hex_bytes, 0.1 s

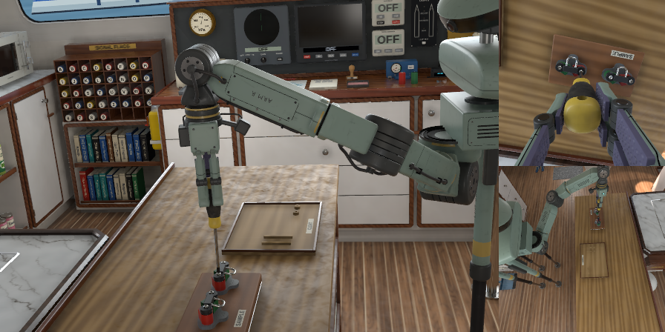R -105 441 1183, 0 100 0, 4 0 -100, 31. Base. Camera 685, -2 31 95, 100 7 0

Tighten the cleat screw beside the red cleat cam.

8037FC7F280680C5C7FFF800800800
